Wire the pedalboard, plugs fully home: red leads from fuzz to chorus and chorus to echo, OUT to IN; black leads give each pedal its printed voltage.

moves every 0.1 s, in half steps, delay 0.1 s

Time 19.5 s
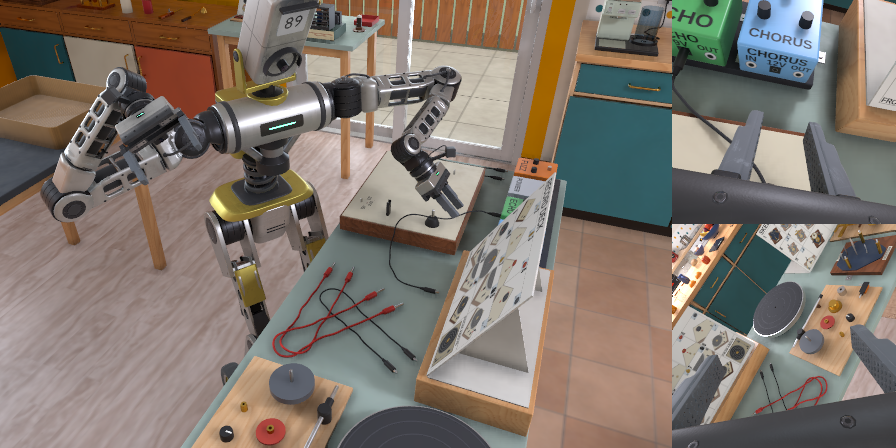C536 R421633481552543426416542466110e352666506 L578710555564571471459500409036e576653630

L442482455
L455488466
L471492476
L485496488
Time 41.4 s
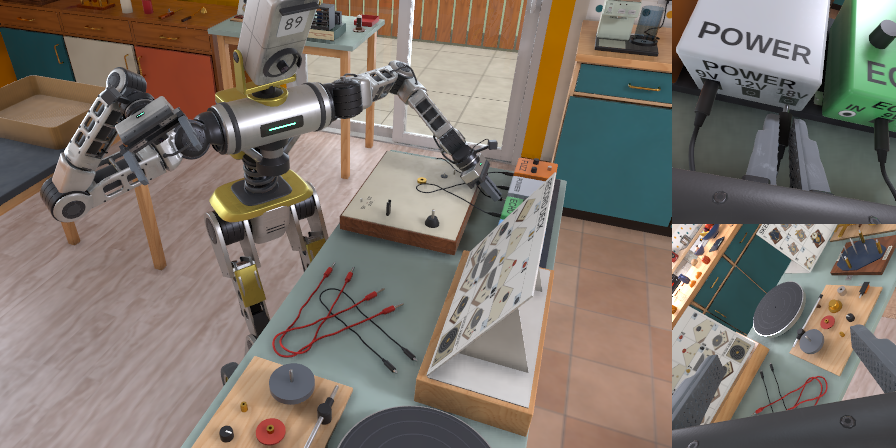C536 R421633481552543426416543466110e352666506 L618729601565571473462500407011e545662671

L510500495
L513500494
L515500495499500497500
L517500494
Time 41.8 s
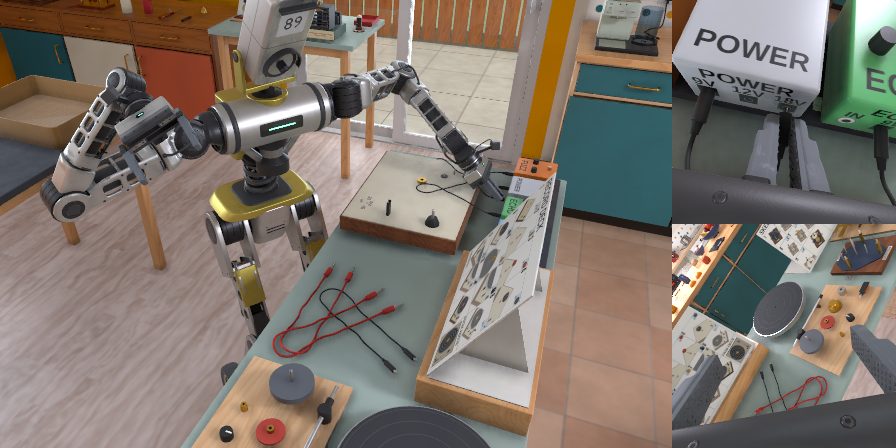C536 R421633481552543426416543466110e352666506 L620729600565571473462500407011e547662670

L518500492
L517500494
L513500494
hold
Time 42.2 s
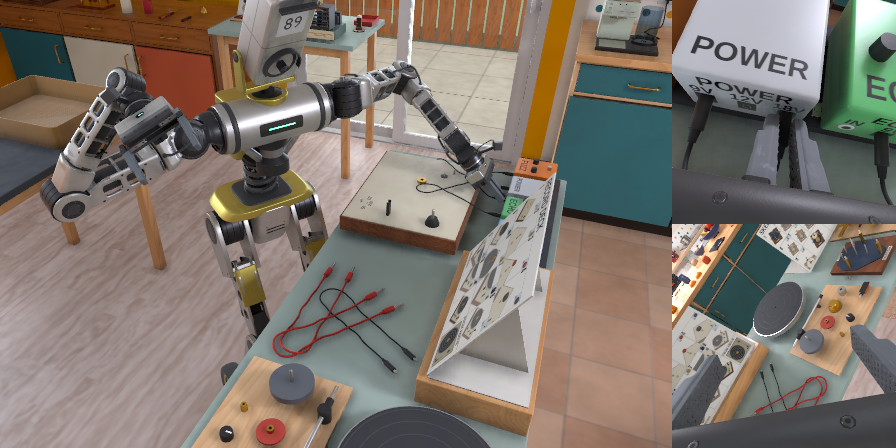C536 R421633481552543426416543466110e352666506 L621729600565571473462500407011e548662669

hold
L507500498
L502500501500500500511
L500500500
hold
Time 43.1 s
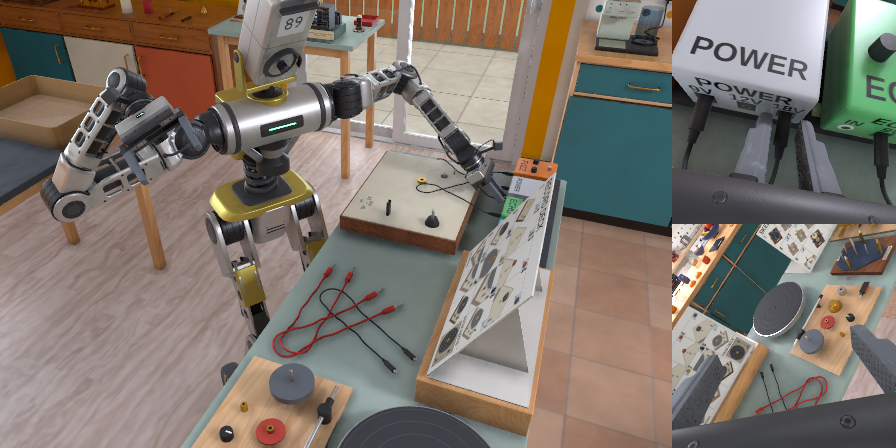C536 R421633481552543426416543466110e352666506 L621729599565571473462500407021e548662669

L467454473500490504503
L457464443504482508500
L453478420505478510500
L450488413503474510500
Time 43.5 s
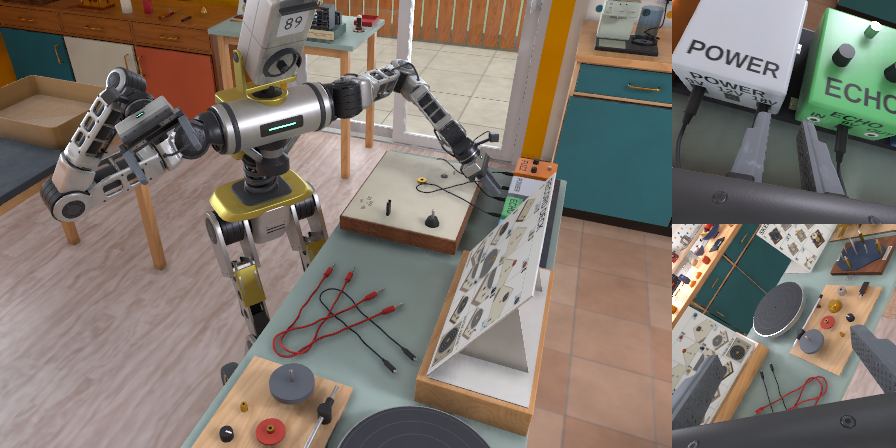C536 R421633481552543426416543466110e352666506 L614720594564573479469500405024e549661668

L444494417503474510500
L436496420503476510503
L428500424502476511500
L426502425500476511500
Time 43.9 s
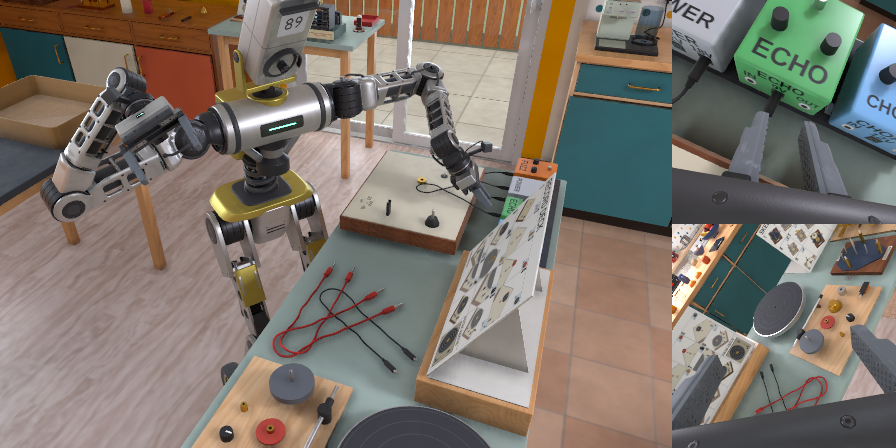C536 R421633481552543426416543466110e352666506 L602718575562578492487500401027e567656649

L423502426501478509500
L423502426500478511503e530472368
L423500426498476510500
L423500426498478510500
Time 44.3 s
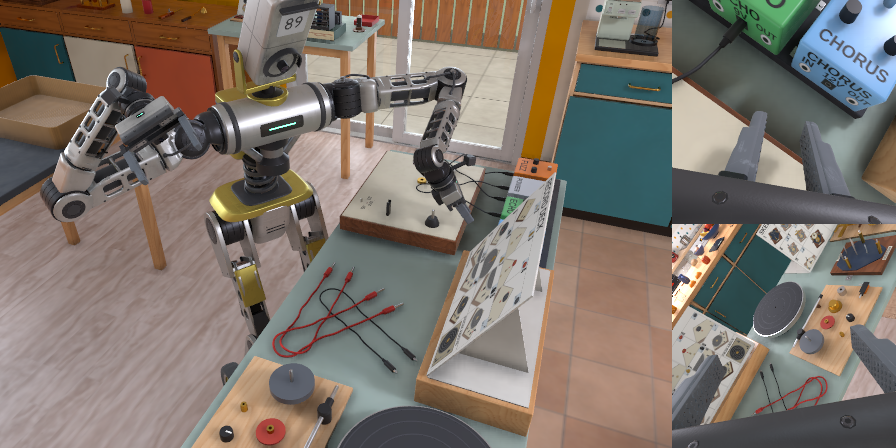C536 R421632481552543426416543466110e352666506 L585718558556583503505500400030e578650621

L423502426498478510500
L424500424498478510503e484496385
L422500424498478510500e476498393
L424500424496478509500e470504403
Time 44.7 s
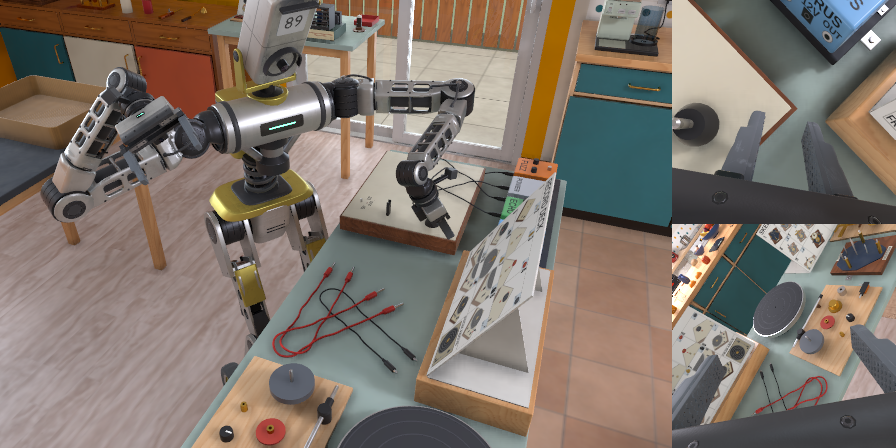C536 R421633481552543426416543466110e352666506 L568718541548587511523500403033e577649594

L423502426496478509500e464510409
L423502426496478509503e458514414
L421504427496478509500e453514420
L419512431495478509500e449516425
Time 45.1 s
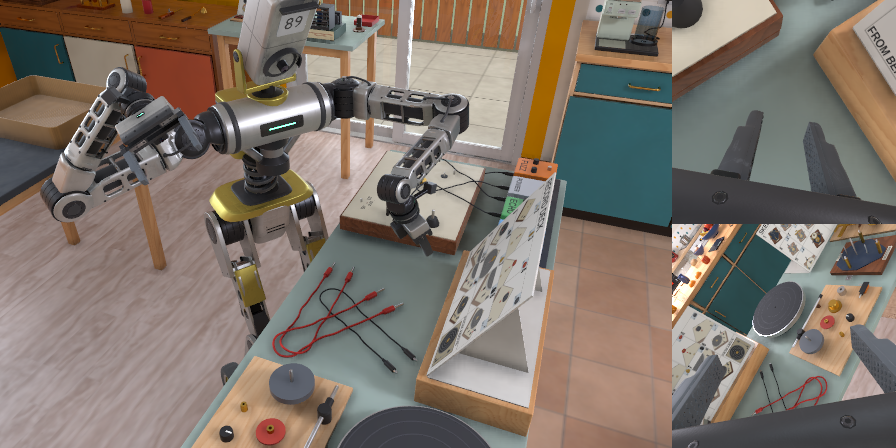C536 R421633481552543426416543466110e352666506 L551718524540590517540500408036e569651572

L416524440495478509500
L413534448495478509503
L418540456493478508500
L429536462493480508500
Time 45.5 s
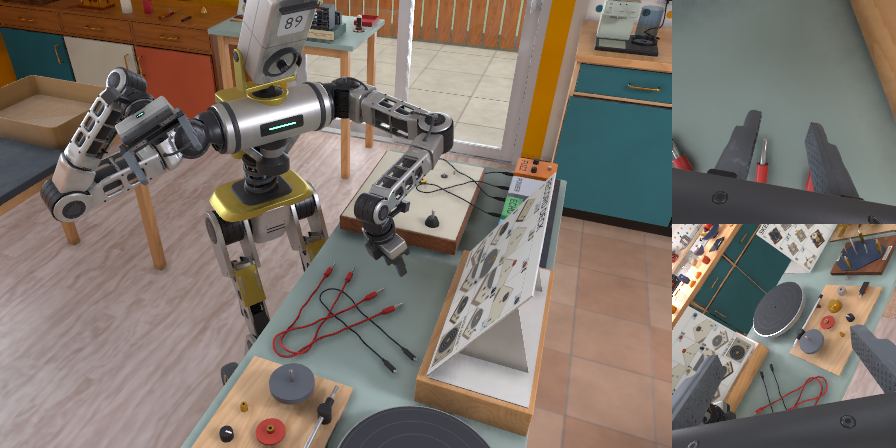C536 R421633481552543426416543466110e352666506 L533723510530593520555500417039e557656556

L447528471495486507500
L462520481497490503500
L480510490
hold
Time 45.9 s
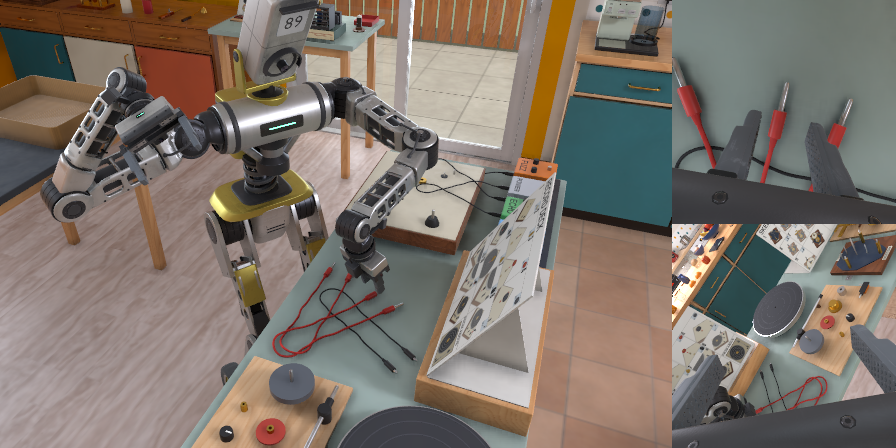C536 R421633481552543426416543466110e352666506 L520730504524595521565500424039e548662549

L502500501499500502500
hold
L500502500500500500491
L501512503500504500500
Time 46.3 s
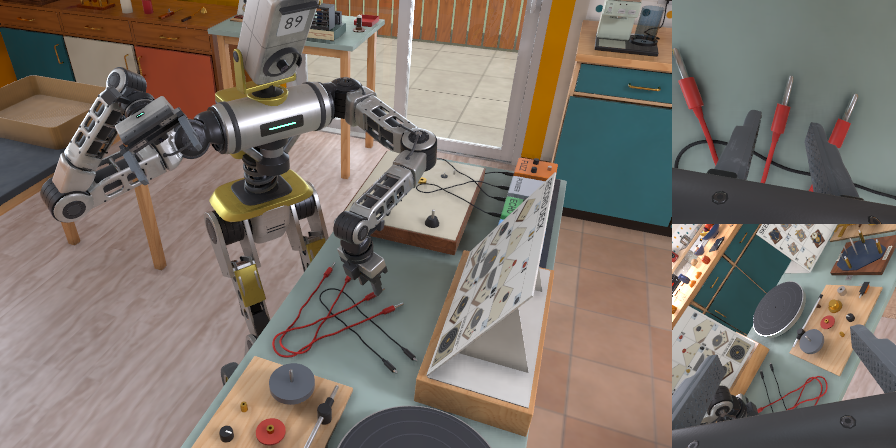C536 R421633481552543426416543466110e352666506 L519730504523595520565500424039e548662549

L502524505500506500496
L502530505500504500500
L499530502
L500524500500502500500
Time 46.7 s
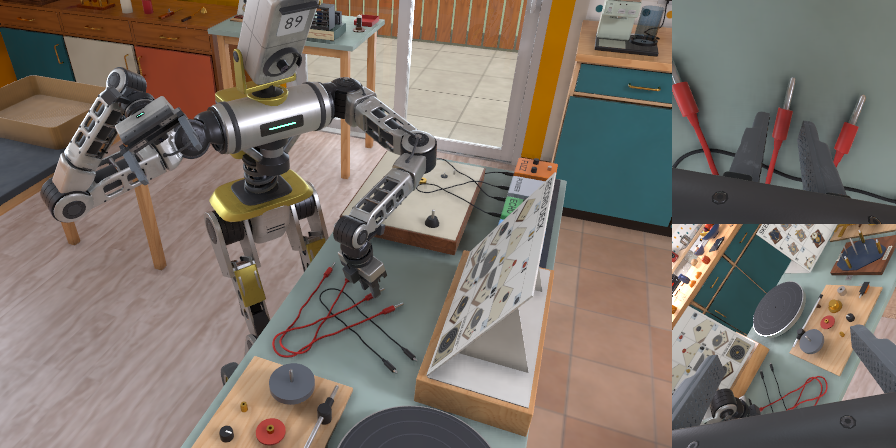C536 R421633481552543426416543466110e352666506 L520734504524595520563500423026e548664550

L500516500
L500508500
hold
hold
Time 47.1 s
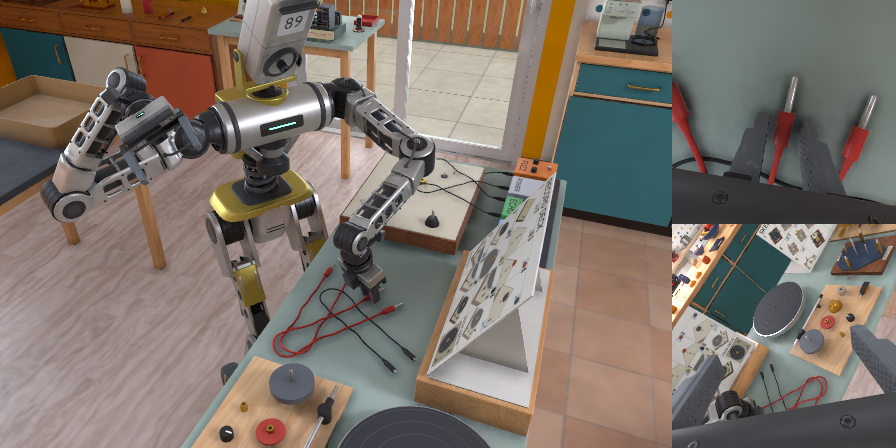C536 R421633481552543426416543466110e352666506 L520738504524595519563500422026e547666550

L500500500500500500473
hold
hold
hold
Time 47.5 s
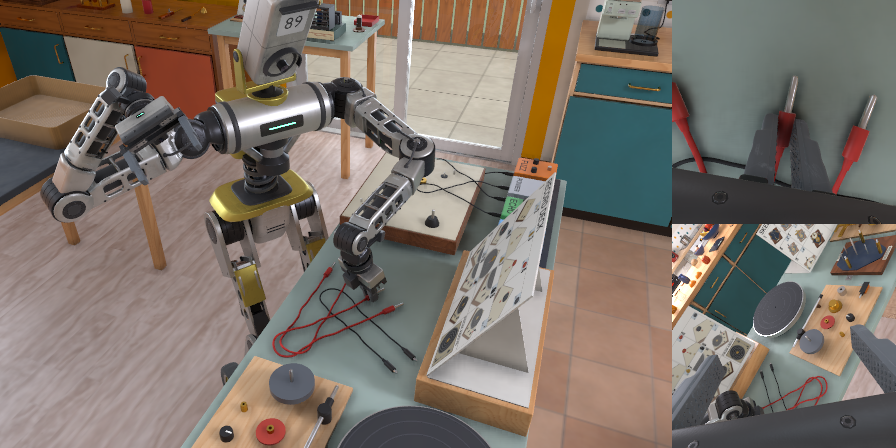C536 R421633481552543426416543466110e352666506 L520738504524595519563500422012e547666550

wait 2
L500478500
L503454503500502500500
L524444515500510500500
L549446529500520500500
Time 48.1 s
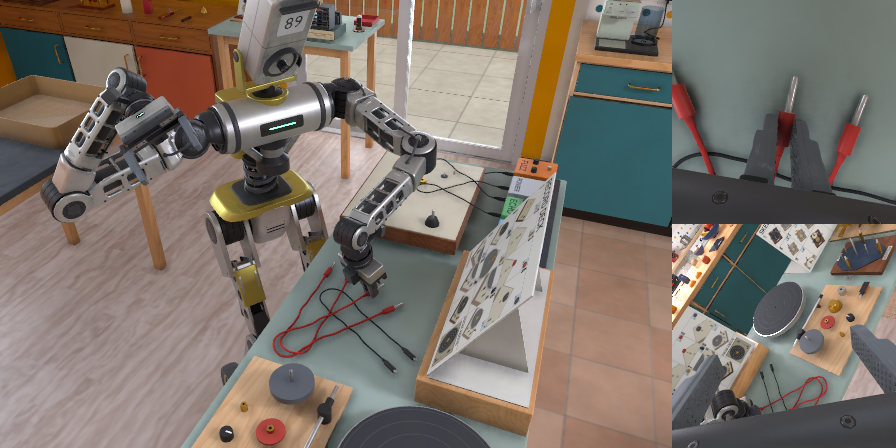C536 R421633481552543426416543466110e352666506 L520733505524595519562500422012e549663550

L566460540500528500500
L577472546500532500500
L580478549500534500500
L580480549502534501500
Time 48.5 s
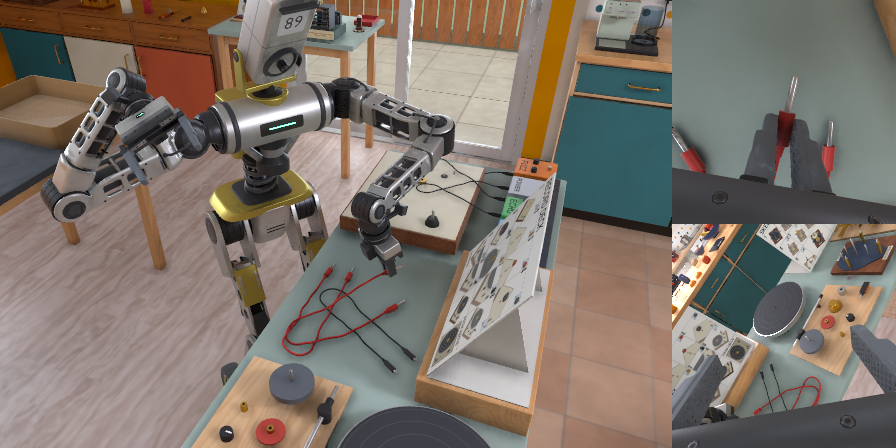C536 R421633481552543426416543466110e352666506 L531725512527595514548499412012e562656561

L580484549503534499500e551474581
L580484547501534498500
L578486549500534500500
L580488549500534500500
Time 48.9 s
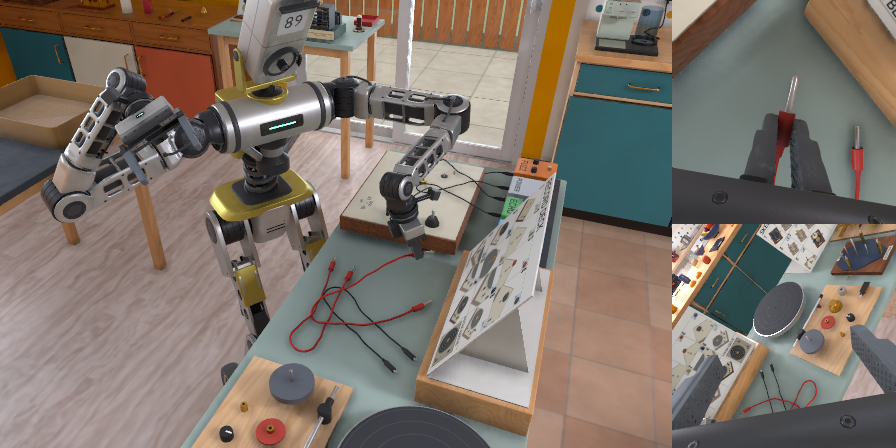C536 R421632481552543426416543466110e352667506 L549720523530595507523500403012e573651580

L579490551501534498500
L577492557501532498500
L575494562500530500500
L572496565500526500500
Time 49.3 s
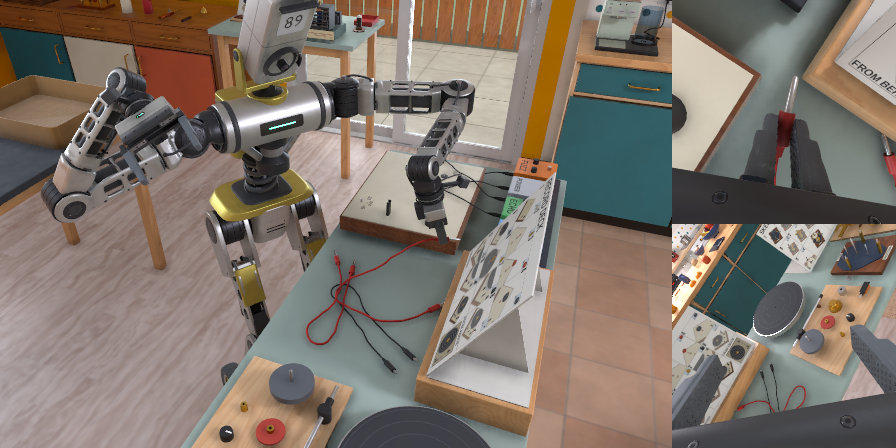C536 R421633481552543426416543466110e352667506 L568718536531595498494500400012e579650602

L568498568501524498500
L568500570501524498500
L568506570501524498500
L563516566500524500500
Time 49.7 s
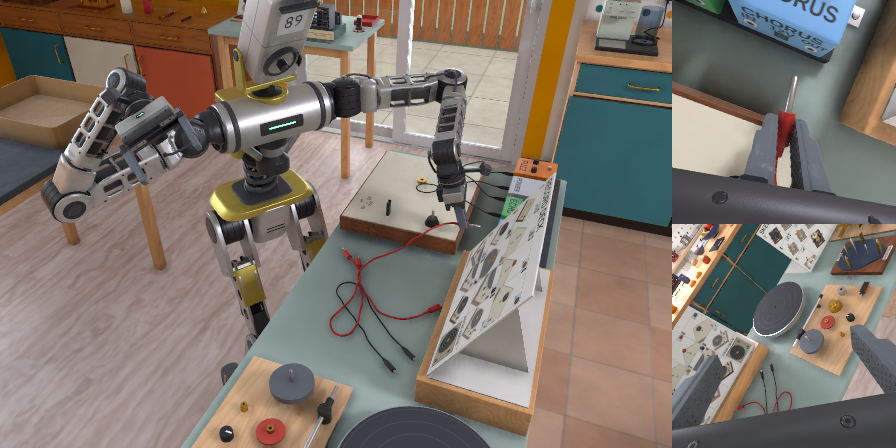C536 R421633481552543426416543466110e352667506 L582717549531595492477500403012e577652626

L545538545500516500500
L528556521501508498500
L515552506501504498500
L506538500
